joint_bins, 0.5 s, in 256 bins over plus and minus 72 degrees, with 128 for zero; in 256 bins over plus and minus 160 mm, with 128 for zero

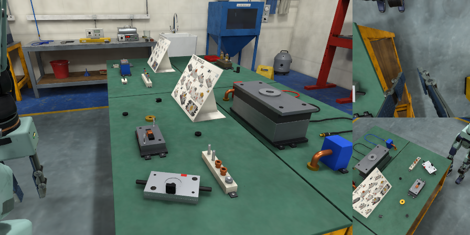R joints -5 36 26 106 -29 36 35, 501 213 160, 13 3 -99, -22 97 0, 37. Torso joints 428. Base. Camera 44 -84 552, 90 -10 -43, -10 -99 0

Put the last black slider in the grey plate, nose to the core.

128 128 128 128 128 128 128 68 128 133 179 109
